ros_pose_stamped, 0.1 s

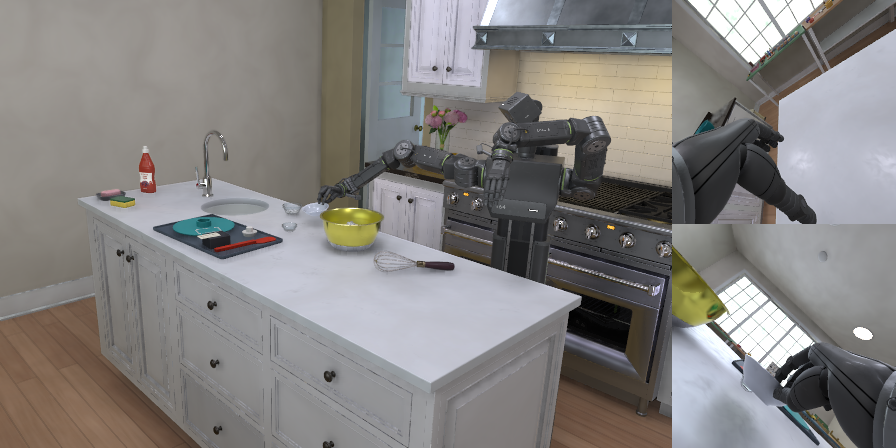R 182 -779 73, 74 -24 -63, 61 -13 78, 0, tips 13 37 103, 22 47 105, 3 49 104, -8 36 47, -18 35 43. L 571 -35 275, 0 0 -100, -100 0 0, 81, tips 13 10 103, 18 -89 104, 3 -90 105, -11 -90 102, -24 -88 86. Base. Camera 2339 239 711, -87 -39 -29, -41 91 2
right_pose: {position: {x: 0.1818, y: -0.7785, z: 0.0733}, orientation: {x: 0.712, y: 0.553, z: 0.243, w: 0.357}}
right_gripper: {position: 0.0000}
right_thumb: {thumb_x: 0.0127, thumb_y: 0.0375, thumb_z: 0.1031}
right_index: {index_x: 0.0217, index_y: 0.0473, index_z: 0.1045}
right_middle: {middle_x: 0.0027, middle_y: 0.0490, middle_z: 0.1038}
right_ring: {ring_x: -0.0082, ring_y: 0.0356, ring_z: 0.0474}
right_little: {little_x: -0.0182, little_y: 0.0348, little_z: 0.0428}
left_pose: {position: {x: 0.5713, y: -0.0351, z: 0.2748}, orientation: {x: 0.707, y: -0.707, z: -0.001, w: 0.000}}
left_gripper: {position: 0.0806}
left_thumb: {thumb_x: 0.0127, thumb_y: 0.0103, thumb_z: 0.1033}
left_index: {index_x: 0.0177, index_y: -0.0890, index_z: 0.1042}
left_middle: {middle_x: 0.0033, middle_y: -0.0896, middle_z: 0.1052}
left_ring: {ring_x: -0.0105, ring_y: -0.0901, ring_z: 0.1021}
left_little: {little_x: -0.0236, little_y: -0.0879, little_z: 0.0857}
base: {forward: 0.0000, left: 0.0000, turn_left: 0.000}

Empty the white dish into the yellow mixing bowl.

right_pose: {position: {x: 0.1751, y: -0.7862, z: 0.0378}, orientation: {x: 0.755, y: 0.557, z: 0.202, w: 0.279}}
right_thumb: {thumb_x: 0.0157, thumb_y: 0.0635, thumb_z: 0.0882}
right_index: {index_x: 0.0173, index_y: 0.0334, index_z: 0.0977}
right_middle: {middle_x: 0.0041, middle_y: 0.0358, middle_z: 0.0963}
right_ring: {ring_x: -0.0083, ring_y: 0.0351, ring_z: 0.0478}
right_little: {little_x: -0.0177, little_y: 0.0340, little_z: 0.0436}
left_pose: {position: {x: 0.5715, y: -0.0343, z: 0.2747}, orientation: {x: 0.707, y: -0.707, z: -0.002, w: 0.000}}
